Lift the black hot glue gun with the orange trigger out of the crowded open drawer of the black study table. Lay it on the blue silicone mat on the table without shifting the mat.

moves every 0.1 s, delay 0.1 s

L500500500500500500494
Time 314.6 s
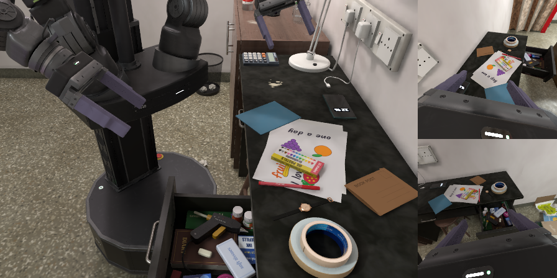C538 R466581379578562488494489401110e384494452 L562574466532565431405527482110e474501557

L499500497
L497502493501502500489
L495504486502504500500
L492507477502505501490
L487510468503507501500
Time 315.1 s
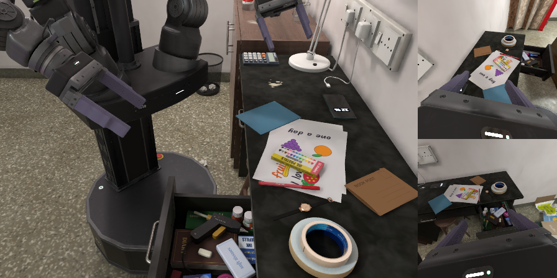C538 R466581379578562488494489401110e384494452 L560575461529566431405527486094e477500556

L484512460504510501494
L482514455505511502500
L482515454505511502495
L481514453505512501500
L481514453505512501494
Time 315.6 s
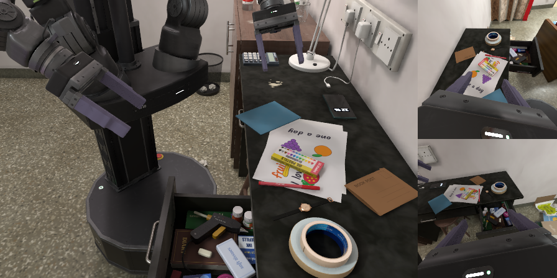C538 R466581379577562488494489401110e384494452 L551583438514573434403524507082e494494545

L480515454505512502500
L479516455505511502494
L477517456504511501500
L476518457504512501495
L475519458505512501500
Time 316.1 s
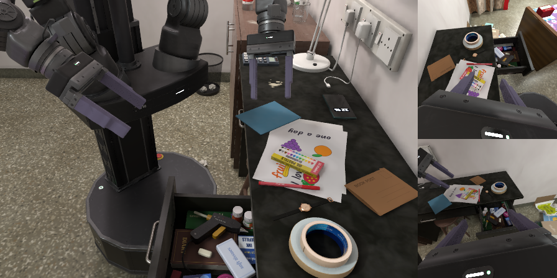C538 R466581379577562488494489401110e384494452 L539592413497580440407520531066e513493523

L474520459505512502494
L473521461505512502500
L472522463505512501494
L470523465505511501500
L470523466504511502495
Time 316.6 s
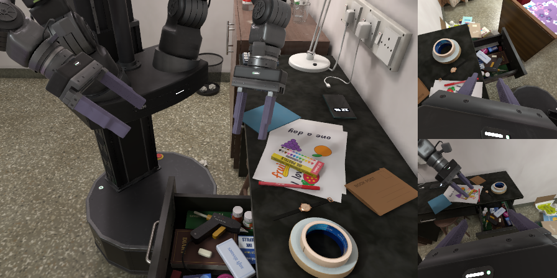C538 R466581379577562488494489401110e384494452 L524605390482586452416512554053e524501497

L469524467504512502500
L468525469504511501494
L468527471504510501500
L471530473504510501500
L475533477503509501500
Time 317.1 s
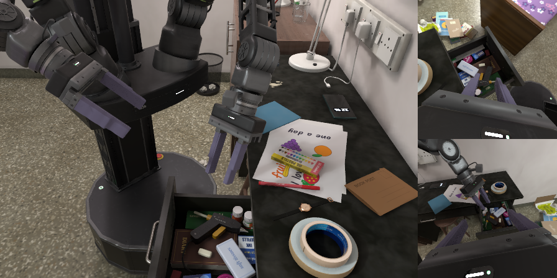C538 R466581378577562488494489401110e384494452 L506620372470589466430504571042e524515472

L479537482502506501500
L484536487501504501500
L491532492501502500500
L496524496500501500500
L498515499
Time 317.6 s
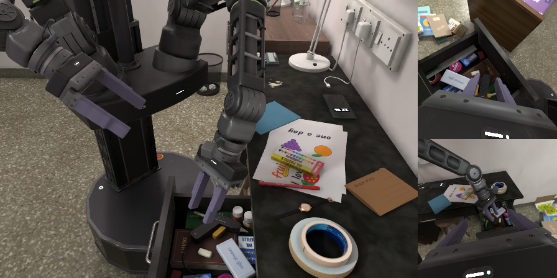C538 R466581378577562488494489401110e384494452 L497639364466590473437499578042e521532455

L499507500
hold
hold
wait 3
L500498502
hold
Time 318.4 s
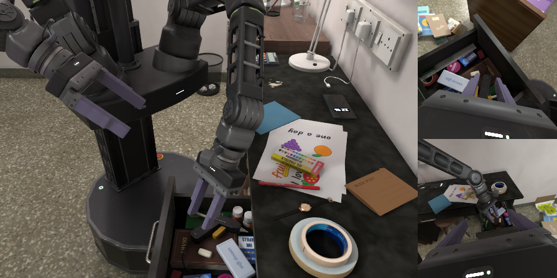C538 R466581378578562489494489401110e384494452 L496642364466590473437500578042e521535454

hold
L500500501
L500504501
L499509501
L499516500
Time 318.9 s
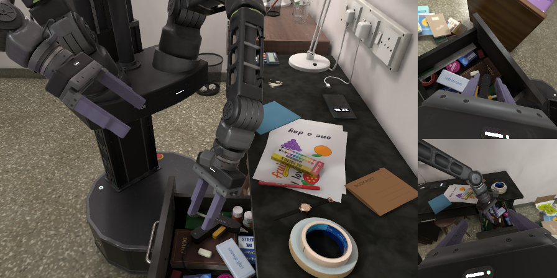C538 R466581379578562489494489401110e384494452 L496643364466590473437500578042e521535454

L499522499
L499524500
L499521501
L500515500
L500509501
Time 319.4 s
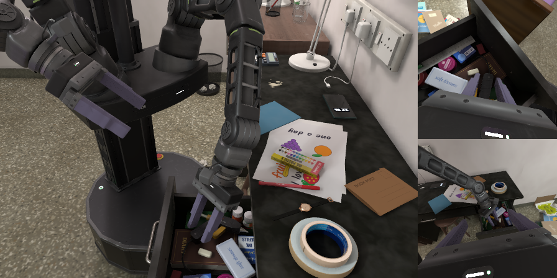C538 R466581378578562489494489401110e384494452 L496655364466590473437499578042e521543451

L500504501
hold
L500499501
L500499501500500500460
L500499501500500500460
L500499501500500500460
hold
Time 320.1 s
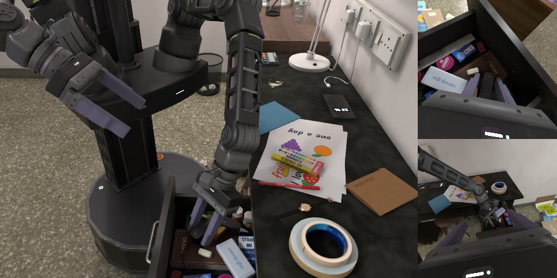C538 R466581378578562489494489401110e384494452 L496657363466590473437499578042e521545450

L500499501499500500463
hold
hold
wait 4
L499495501500500500500
L499489500
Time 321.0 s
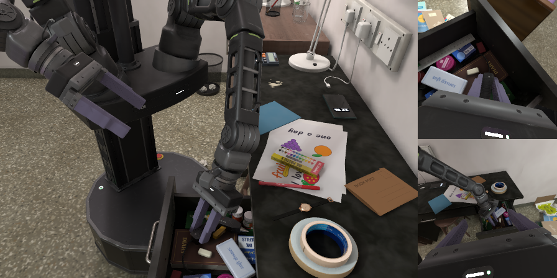C538 R466581378578562489494489401110e384494452 L496657364466590472437500578026e521545450

L497481498
L493474495500499500500
L489467488500497500500
L488464480499495500500
L492464473497492502500
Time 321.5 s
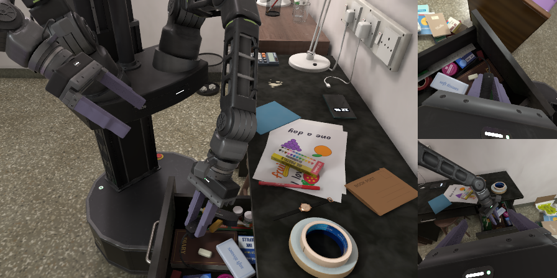C538 R466581379578562489494489401110e384494452 L493646360466590471435500576026e518538451

L498466467495490503500e494499498
L504468464493488505500
L509472464492486505500
L511473463492485506500
L512473464492486506500
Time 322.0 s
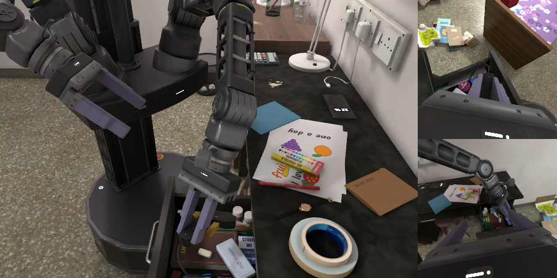C538 R466581378578562489494489401110e384494452 L492628342468584457421501561026e514537449

L514472468491486505500
L516473474491486504500
L521473482491486504500
L524474491492486503500
L524478498493488502500
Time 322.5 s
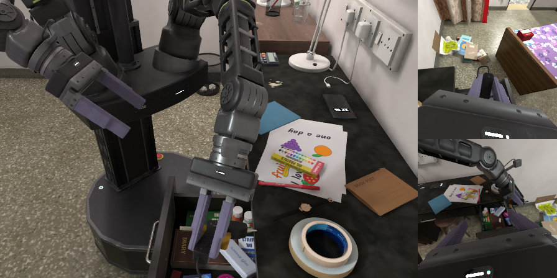C538 R466581378578562489494489401110e384494452 L501614325474573436407500538026e513538449

L519482502494491502500
L514488503496494501500
L509492503498497500500
hold
hold
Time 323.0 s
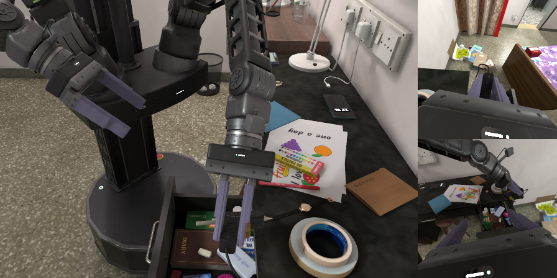C538 R466581379578562489494489401110e384494452 L510606325483566427403500523026e516531454

hold
hold
L503498505500499501500
L508496508
L514494514500498500500
L519493521500497500500
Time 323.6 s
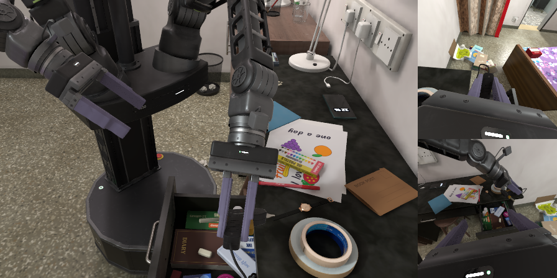C538 R466581378578562489494489401110e384494452 L512605326483565426402500522026e518529455

L527490527500496500500
L532489532500496500500
L535489536501496500500
L535488538501496500500
L533488539501495500500
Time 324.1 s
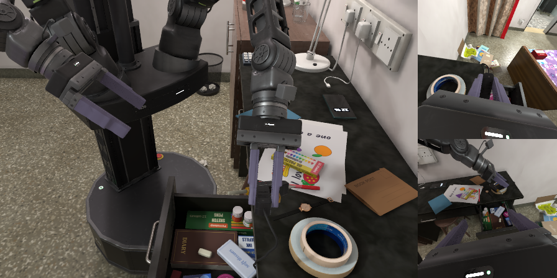C538 R466581379578562489494489401110e384494452 L528601341489566425401500514026e526519468

L531489541502494500500
L528490544503494500500e505482533
L525491546504495500500
L521493548505495501500
L517493549506494501500
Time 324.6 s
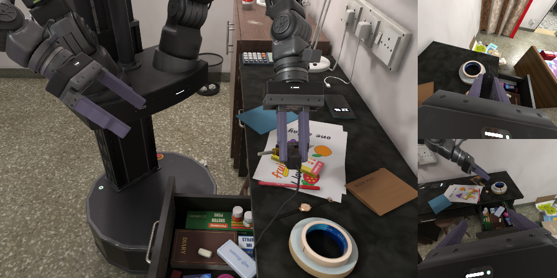C538 R466581379578562489494489401110e384494452 L544595365497568427400500504026e530509487

L514494551507494500500
L511495552508494501500
L509496553508494501500
L507496553508494501500
L506496554509493501500
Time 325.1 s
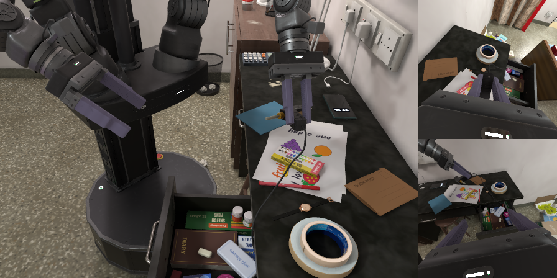C538 R466581379578562489494489401110e384494452 L552592392504577436400499492026e522498505

L506496554509493501500
L506497554509494501500
L505499554508494501500
L504506553508493501500
L502515550508493501500
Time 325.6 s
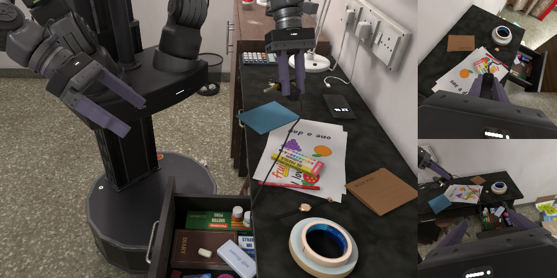C538 R466581379578562489494489401110e384494452 L555591422510585449402499480026e513493523

L498526543506494501500
L495535536504494501500
L493541527503494500500
L492545520502495500500
L493544513501497500500
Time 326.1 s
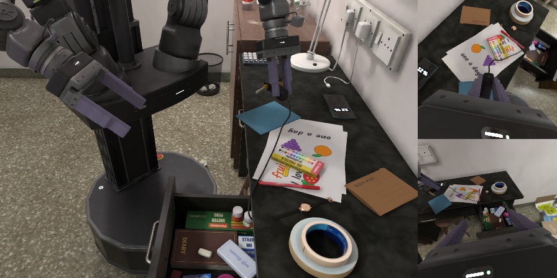C538 R466581379578562489494489401110e384494452 L554607444514590458405500468026e511494530

L494540508500498500500
L497532505
L499523502
L500515501
L500508500
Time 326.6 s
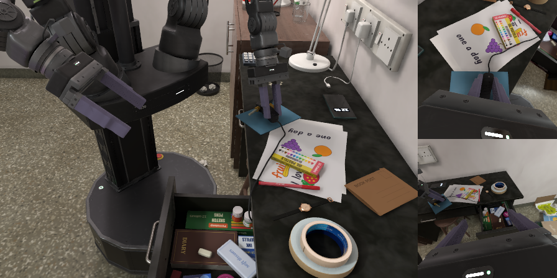C538 R466581379577562488494489401110e384494452 L552627448516590459407500464026e519496517

L500503500
hold
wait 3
L500500501
hold
L500500500
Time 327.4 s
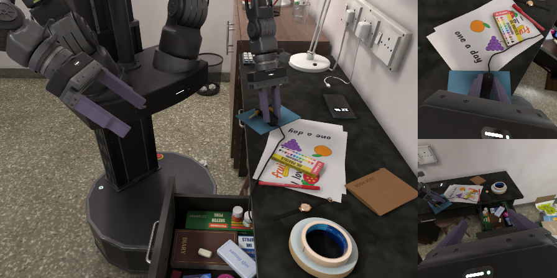C538 R466581379578562488494489401110e384494452 L552630448516590459407500465026e521496515

hold
hold
L500501500500500500520
hold
hold
hold
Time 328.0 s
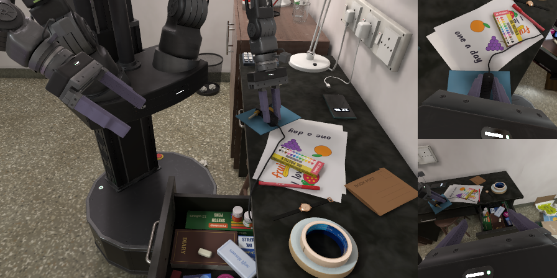C538 R466581379578562488494489401110e384494452 L552630448516590459407500464026e521497515

hold
L500499501
L500498501
L499496501
L499492501
